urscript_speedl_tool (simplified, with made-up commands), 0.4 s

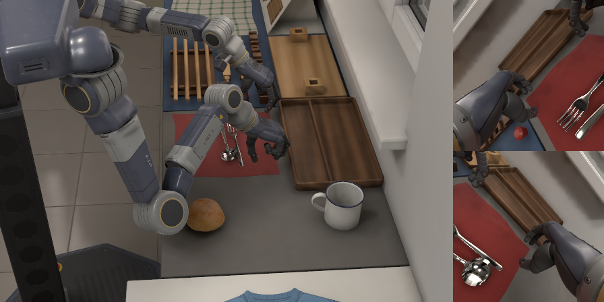R 94 1109 1347, 0 100 0, 95 0 31, 39, tips 15 20 125, 24 73 125, 7 74 125, -10 40 66, -22 39 59. L 83 1110 1563, 0 100 0, -98 0 21, 38, tips 15 -20 124, 24 -74 125, 6 -73 125, -10 -40 66, -22 -39 60. Base. Camera 1155, 0 63 78, 100 0 0

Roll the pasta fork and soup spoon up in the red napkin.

right: speedl(in_tool([0.003, 0.003, 0.054, 0.00, 0.00, 0.02]), a=5)
right: rq_move(152)
right: set_thumb([0.000, 0.000, 0.000])
right: set_index([0.000, 0.000, 0.000])
right: set_middle([0.000, 0.000, 0.000])
right: set_ring([0.000, 0.000, 0.000])
right: set_little([0.000, 0.000, 0.000])
left: speedl(in_tool([0.005, -0.010, 0.058, 0.02, -0.01, 0.02]), a=5)
left: rq_move(152)
left: set_thumb([0.000, 0.000, 0.000])
left: set_index([0.000, 0.000, 0.000])
left: set_middle([0.000, 0.000, 0.000])
left: set_ring([0.000, 0.000, 0.000])
left: set_little([0.000, 0.000, 0.000])
set_base([0.000, 0.000, 0.000])
